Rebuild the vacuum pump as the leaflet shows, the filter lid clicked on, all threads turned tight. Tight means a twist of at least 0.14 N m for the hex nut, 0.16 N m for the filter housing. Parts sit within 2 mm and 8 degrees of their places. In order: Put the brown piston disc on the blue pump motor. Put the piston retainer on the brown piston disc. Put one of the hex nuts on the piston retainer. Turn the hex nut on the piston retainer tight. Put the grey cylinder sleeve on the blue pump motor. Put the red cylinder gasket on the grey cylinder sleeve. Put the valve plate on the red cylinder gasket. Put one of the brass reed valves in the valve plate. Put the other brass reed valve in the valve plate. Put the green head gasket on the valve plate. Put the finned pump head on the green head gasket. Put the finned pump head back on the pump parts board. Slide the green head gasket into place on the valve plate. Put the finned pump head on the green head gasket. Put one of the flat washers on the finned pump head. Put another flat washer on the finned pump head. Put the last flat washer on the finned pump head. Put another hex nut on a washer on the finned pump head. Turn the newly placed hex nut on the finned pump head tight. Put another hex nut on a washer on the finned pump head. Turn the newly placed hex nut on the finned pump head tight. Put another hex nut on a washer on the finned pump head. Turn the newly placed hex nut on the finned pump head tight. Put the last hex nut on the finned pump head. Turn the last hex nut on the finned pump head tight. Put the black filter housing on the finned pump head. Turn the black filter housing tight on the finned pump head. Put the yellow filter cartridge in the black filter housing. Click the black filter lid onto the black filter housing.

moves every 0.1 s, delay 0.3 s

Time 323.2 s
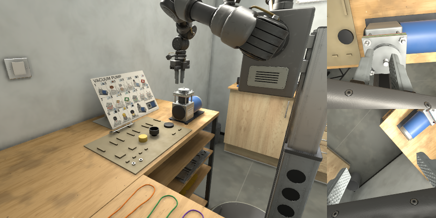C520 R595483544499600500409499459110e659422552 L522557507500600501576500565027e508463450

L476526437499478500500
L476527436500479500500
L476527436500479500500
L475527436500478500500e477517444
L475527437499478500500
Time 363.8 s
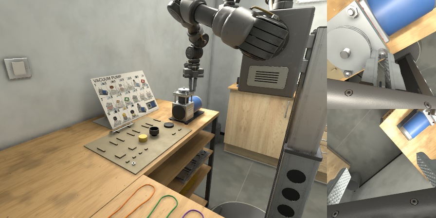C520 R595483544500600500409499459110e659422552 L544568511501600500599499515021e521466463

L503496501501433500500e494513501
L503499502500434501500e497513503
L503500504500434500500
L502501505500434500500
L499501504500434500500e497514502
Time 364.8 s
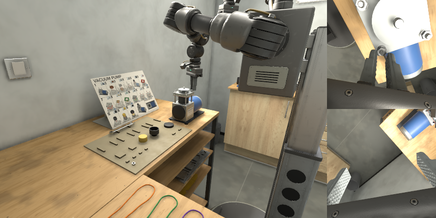C520 R595483544500600500409499459110e659422552 L545567513500600500446500584015e517476464

L495501500500437500500
L496504499500458500500
L499506498
L500505498
hold
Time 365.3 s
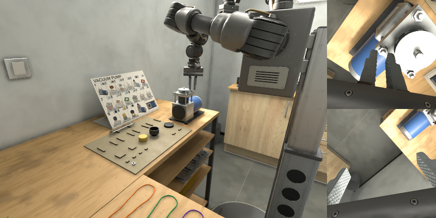C520 R595483544499600500409499459110e659422552 L543567514500600500400500493015e516479464

hold
hold
hold
hold
L500500499500500500493
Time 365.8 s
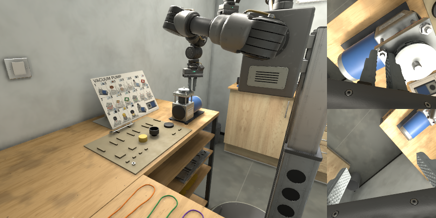C520 R595483544499600500409499459110e659422552 L543569514500600500401500485015e515480464

hold
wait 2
L500500500500504500500
L501500500500525500496e503491500
L502500500500548500500
L503500499500562500500
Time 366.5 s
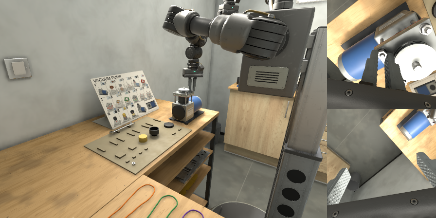C520 R595483544499600500409499459110e659422552 L543569514500600500401500490012e515480464

L502500499500565500500e508482500
L502500498500566500500
L502500498500566500500
L501500497500567500500
L500500497500566500500e511482500
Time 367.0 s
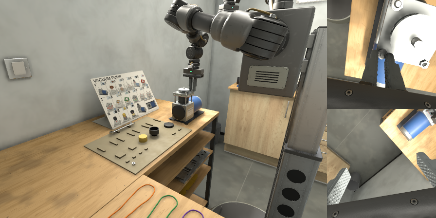C520 R595483544499600500409499459110e659422552 L545569513500600500432500573012e518472464

L500500497500567501500e509485500
L499500497500566501500e505490499
L498500498500567500500e499498499
L498500498500567500500
L497500499500566500500e498499498
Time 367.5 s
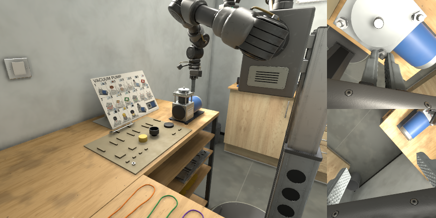C520 R595483544499600500409499459110e659422552 L545569512500600500536500593012e522466464

L497500499500562500500
L498500500500541500500
L499500500500518500510
L500500500501504500503
L500499500500496500500
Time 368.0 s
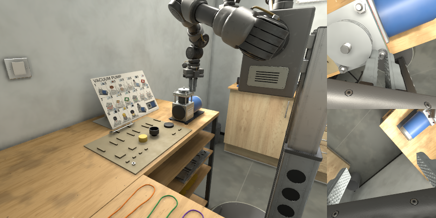C520 R595483544499600500409499459110e659422552 L544569511500600500598500519012e522464463

L502496500500475500500
L503494499500452500500
L504495500500438500500
L503497502500434500500
L502499503500433500500
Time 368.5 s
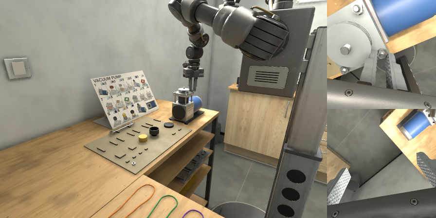C520 R595483544499600500409499459110e659422552 L545567511500600500584500554015e521465463

L502500504500433500500
L501500504500433500500e496516503
L500500504500434500500e497513502
L499500503500434500500e497513502
L498500503500434500500e500506502
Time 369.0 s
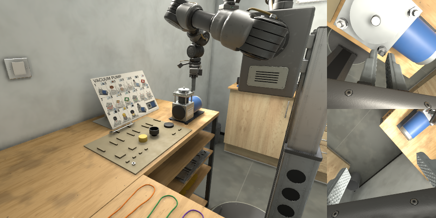C520 R595483544499600500409499459110e659422552 L545567513500600500499500600015e517474463

L497500503500434500500e500503501
L496500503500433500500e501498500
L496500501500433500500e500500500
L496500500500438500500e499499499
L498503498500459500500e498502499
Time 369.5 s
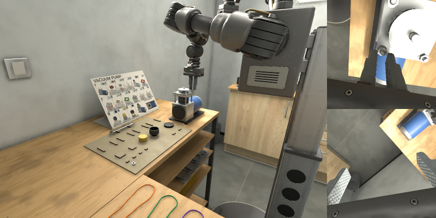C520 R595483544499600500409499459110e659422552 L544567514500600500410500543015e517477464

L499506497500482500500
L500506498500496500500
hold
hold
hold
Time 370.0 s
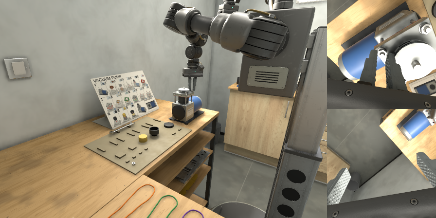C520 R595483544499600500409499459110e659422552 L543569514500600500401500485015e516478464

L500500499500500500485
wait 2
L500499500
L501499500500513500500
L501499500500535500500
L502499500500553500500e507486501
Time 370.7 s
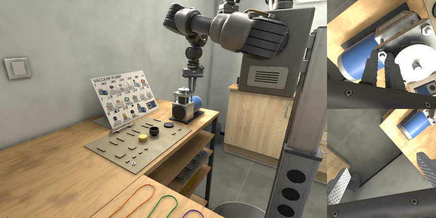C520 R595483544499600500409499459110e659422552 L543569514500600500401500485012e516478464

L502500499500560500500
L502500499500561500500
L502500498500561500500e509483500
L501500498500562500500
L501500498500561500500
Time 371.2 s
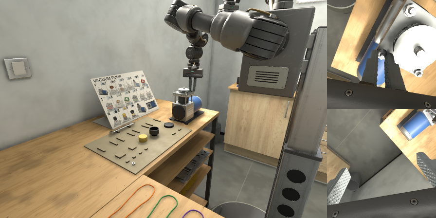C520 R595483544499600500409499459110e659422552 L544569513500600500414500552012e518473464

L500500497500561501500
L500500497500562501500e504491499
L499500497500562500500e501496499
L499500498500562500500e499497498
L498500498500562500500e499499499
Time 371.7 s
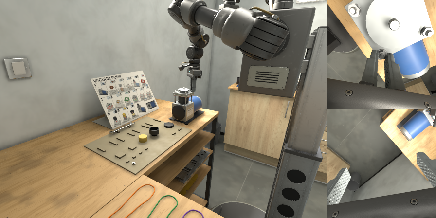C520 R595483544499600500409499459110e659422552 L545569512500600500501500600012e522466464

L498500498500561500500e499498499
L498500499500561500500e497501498
L497500499500562500500e499499499
L498500500500550500500e498501499
L499500500500528500500
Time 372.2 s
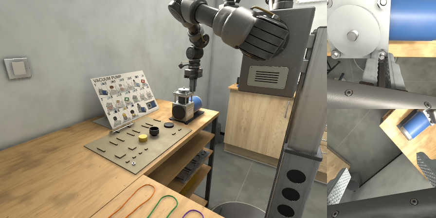C520 R595483544499600500409499459110e659422552 L544569511500600500587500550012e522465463

hold
hold
hold
L500500500500500500510
L500500500500500500503
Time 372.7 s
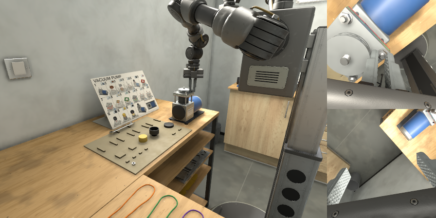C520 R595483544499600500409499459110e659422552 L544569511500600500600500497012e521465463

hold
hold
hold
hold
hold
hold
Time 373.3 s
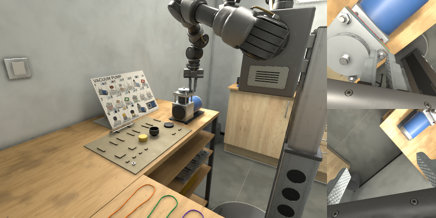C520 R595483544499600500409499459110e659422552 L544569511500600500600500497015e521465463

L499491500
L498480498500499500500
L492465490501495500500
L485452477501489501512
L473456457501485503500
L501502494501500501500
L502512498
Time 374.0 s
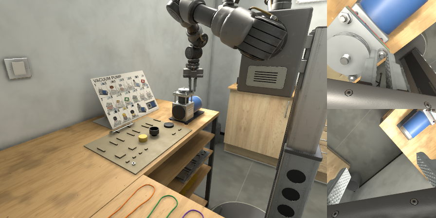C520 R594484546500600499409499459110e659422552 L544567511503600499600497499013e519463461

L501512502499500499500
L499505504499500500487
hold
R500500501
L500505504
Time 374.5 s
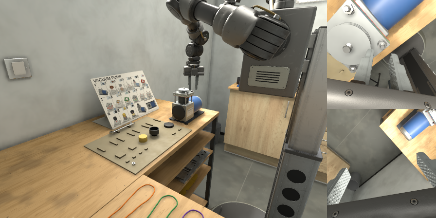C520 R595483543499600500409500459110e658422552 L544565508502600500600498500026e520463461

hold
L506504504501501498513
L506501504
L507498504
L503495503500501500500
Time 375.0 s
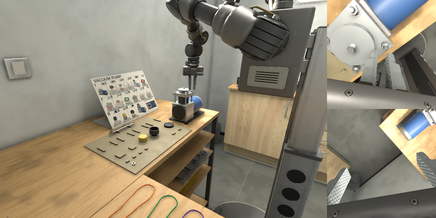C520 R595483543500600500409500459110e659422552 L543565509500600499600500501014e520463461

R499500501 L500491500500500501500
L499489499
L500490498
hold
hold
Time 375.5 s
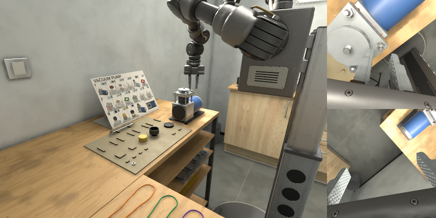C520 R595483544499600500409499459110e659422552 L544563510500600500600500500027e521461460

hold
hold
L500500500
L498497496500499500500
L493491488500497500500
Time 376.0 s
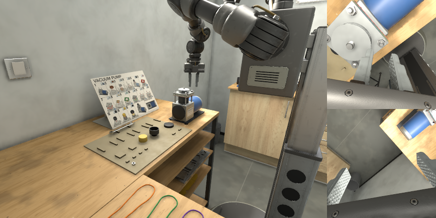C520 R595483544499600500409499459110e659422552 L544561509500600500600500500027e521460460

L484490476500493500500
L474495460500487500500
L466504449500484500500e463496460
L463511443500482500500
L463515442500482500500
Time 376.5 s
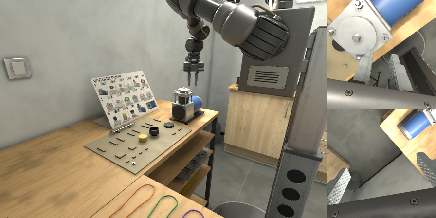C520 R596483544499600500409499459110e659422552 L540558503500600500600500506027e514457452

L465519443500481500500
L465522445499481500500e466514454
L465524445499481500500e470515453
L465524445500482500500e472516449
L465524444500482500500e472523444
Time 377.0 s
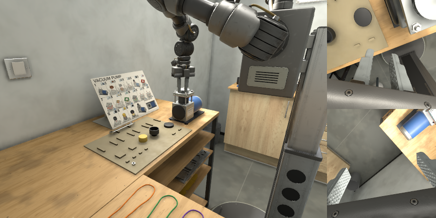C520 R595483544499600500409499459110e659422552 L523565476500600501593500537027e495461430

L465523445500482500500e473533438
L464524444499481500500e476540432
L465524444499481500500e483539430
L465524445499482501500e490538430
L465523446500482501500
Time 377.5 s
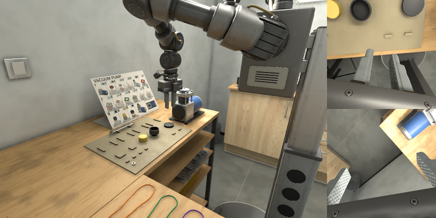C520 R595483544499600500409499459110e659422552 L506576449500600501577499564027e481474401

L465523445500482501500e504531431
L465523445500482500500e510529436
L465524444500481500500e514525442
L465524446500481501500
L466524447500482501500e517521455
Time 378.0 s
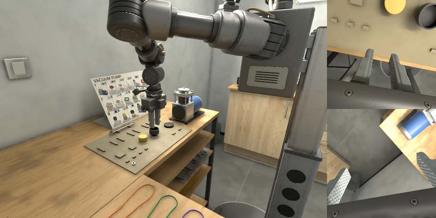C520 R595483544499600500409499459110e659422552 L488588422500600500554500584027e481491367

L471525455499485501500
L481526469499490500500
L490522485500495501500
L496512496
hold
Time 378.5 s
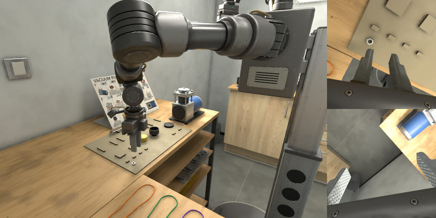C520 R595483544499600500409499459110e659422552 L472600397500600500528500596027e487500348

L500499501500500500500
hold
hold
hold
hold
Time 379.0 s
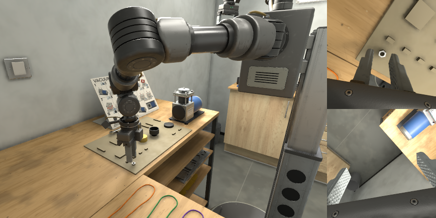C520 R595483544499600500409499459110e659422552 L471605395500600500525500597027e487501347

L500500501
L500500502
hold
hold
hold
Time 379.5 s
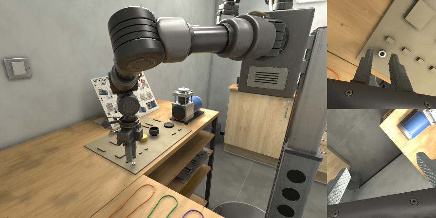C520 R595483544499600500409499459110e659422552 L471605395500600500525500597027e487501348

L501505501
L502511502
L501515501
L500515500
L500511500
L500505500500500500482
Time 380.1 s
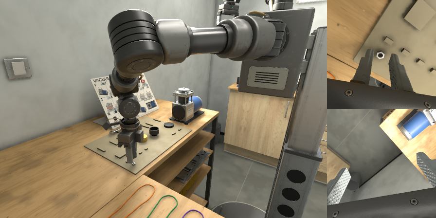C520 R595483544499600500409499459110e659422552 L471608396500600500525500597027e487503349

hold
hold
hold
hold
L500500500500500500496
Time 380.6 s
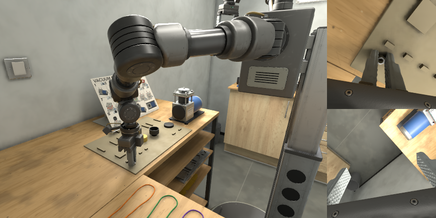C520 R595483544499600500409499459110e659422552 L471611396500600500525500597012e486505350

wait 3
L500496500
L501490503500499500500
L506479515500492500500
L513470530500484500500
L520467548500475500500
Re500499500 L525469558500469500500e483487545
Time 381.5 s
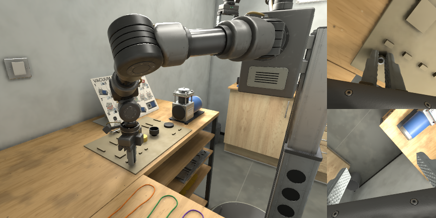C520 R595483544500600500409500459110e659422552 L471609397500600500523500597012e486503350

Re501499500 L528471564500465499500e482486555
L528472564500464499500e486486561
L528472564500464499500e489486563
L528472564500464500500e493476568
L528472563500464500500e499475570
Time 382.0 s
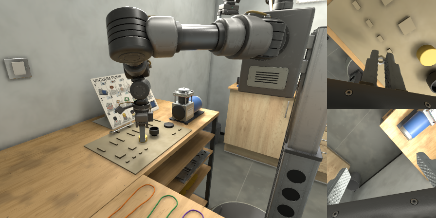C520 R595483544500600500409500459110e659422552 L482594422500600500477500597012e479497371

L528471565500464499500e505471570
L528471565500464499500e510473567
L527471564500464500500e515476565
L528472564500464500500e521473564
L528472564501464500500e525473560
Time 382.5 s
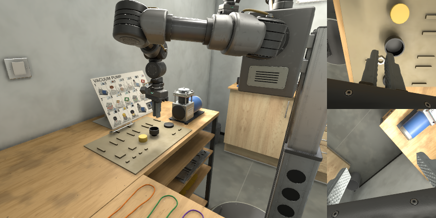C520 R595483544500600500409500459110e659422552 L496580453500600500426500567012e479485404

L528472564501465500500e528479557
L528471564501465500500e532481555
L527474563500466499500e537481553
L525479559500467500500e537489550
L519496544500475500500e527502537
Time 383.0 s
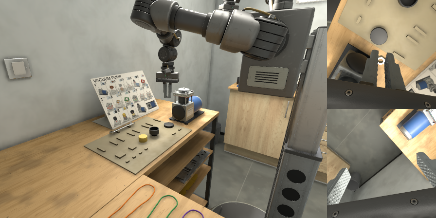C520 R595483544500600500409500459110e659422552 L509566485500600500401500514012e492473434

L512510527501485500500
L504513511501493500500
L500507502
hold
hold
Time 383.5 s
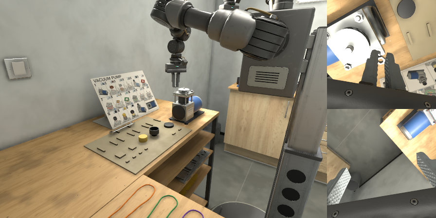C520 R596483544499600500409499459110e659422552 L519562507501600499404500472012e504473451

hold
hold
L500500500
L500501500
L500502500
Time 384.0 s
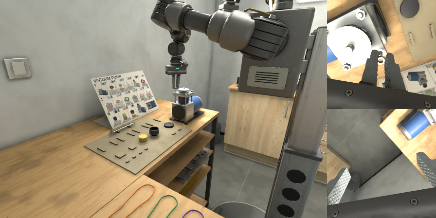C520 R595483544499600500409499459110e659422552 L519563507500600500404500471012e504474451

L501503500
L501504500
L501505500
L500505500
L500505499
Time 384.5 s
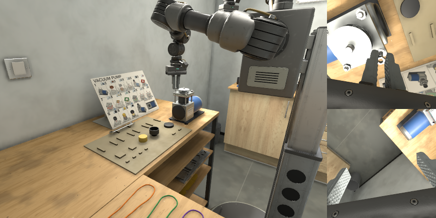C520 R595483544499600500409499459110e659422552 L519564507500600500404500471012e504474451

L500500500
hold
hold
hold
hold
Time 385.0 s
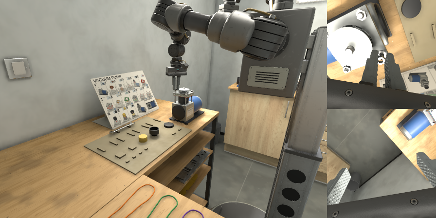C520 R595483544499600500409499459110e659422552 L519565507501600500404501471012e504475451

hold
L500500499
L499499499
L499500498
L499502499
L500504499
L500504500
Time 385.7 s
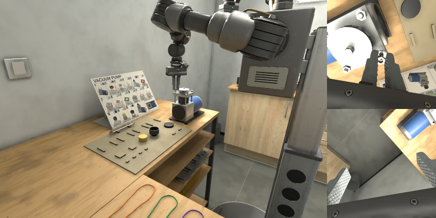C520 R595483544499600500409499459110e659422552 L519565507500600500404500471012e504475451

L500505500
L500505500
L500504500
L500502500
L500500500
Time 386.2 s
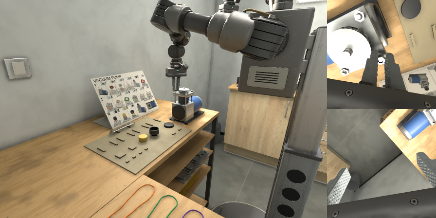C520 R595483544499600500409499459110e659422552 L519567507500600500404500471012e503477451

hold
hold
hold
hold
hold
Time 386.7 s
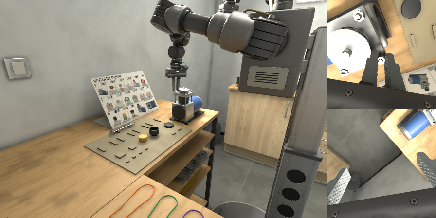C520 R595483544499600500409499459110e659422552 L519567507500600500404500471012e503477451

L499500500500523500500
L498500500500546500500
L497500500500560500500e506486501
L497500500500560501500
L497500501500560501500
L498500501500560500500e510484503
L498500502500561500500
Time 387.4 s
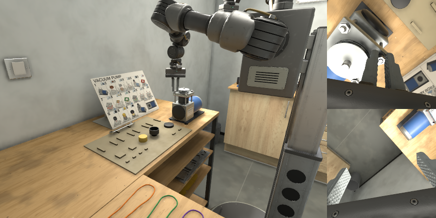C520 R595483544499600500409499459110e659422552 L518567507501600500404501529012e505472452

L498500502500561500500
L499500503500561501500
L500500503500560501500e508493504
L500500503500560501500e504499503
L501500503500561500500
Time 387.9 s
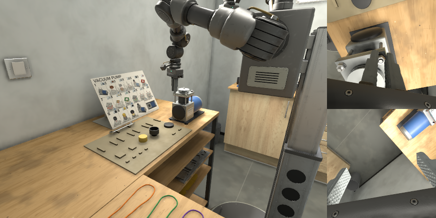C520 R595483544499600500409499459110e659422552 L517567508501600500475500597012e510466454

L501500502500561500500e501500501
L502500502500561500500e499503501
L502500502500561500500
L502500501500557500500e500502501
L502500500500537500500
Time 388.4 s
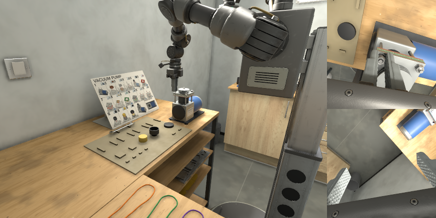C520 R595483544499600500409499459110e659422551 L517568509500600500570500572012e512466455

L501500500500517500500
hold
hold
hold
hold
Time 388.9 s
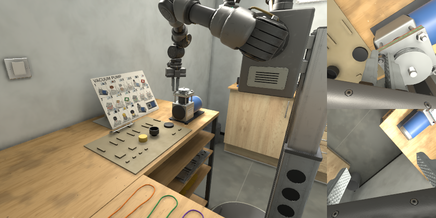C520 R595483544499600500409499459110e659422551 L518568510500600500599500515012e512466455

hold
L500500499
hold
L500500498
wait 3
L500500498500500500510
L500500498500500500503
L499498498500486500500
L498495500500463499500
L497494500500443499500
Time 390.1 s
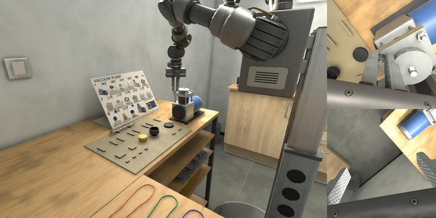C520 R595483544499600500409499459110e659422551 L518568510499600500599500515014e511466455

L496497499500435500500
L497499497500434500500
L498500496500434500500
L499500495500433500500
L500500495500433500500e493511497
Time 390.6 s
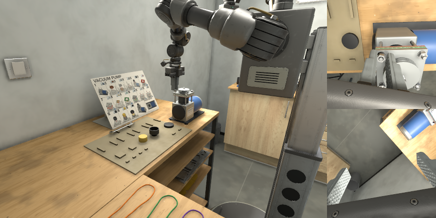C520 R595483544499600500409499459110e659422551 L517566509500600500562500578015e507471453

L501500496500434500500e497503498
L502500496500433500500e499500499
L502500497500434500500e499500499
L503500497500434499500e500497499
L504500498500434499500
